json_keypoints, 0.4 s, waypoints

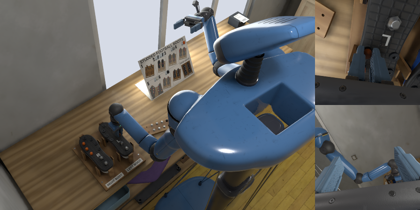R 565 -167 1445, -26 96 13, 93 29 -24, 94. L 495 297 935, 0 0 -100, -15 99 0, 15. Base. Camera -356 683 2388, 49 -38 -79, -57 -82 4
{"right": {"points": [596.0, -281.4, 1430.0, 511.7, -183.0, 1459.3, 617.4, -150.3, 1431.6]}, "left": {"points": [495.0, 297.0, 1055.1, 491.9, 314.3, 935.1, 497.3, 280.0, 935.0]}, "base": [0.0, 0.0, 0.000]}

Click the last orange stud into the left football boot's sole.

{"right": {"points": [596.2, -281.6, 1429.7, 511.9, -183.2, 1458.9, 617.5, -150.5, 1431.2]}, "left": {"points": [496.0, 297.1, 1054.9, 494.0, 307.4, 934.9, 497.1, 287.6, 934.8]}, "base": [0.0, -0.2, 0.000]}
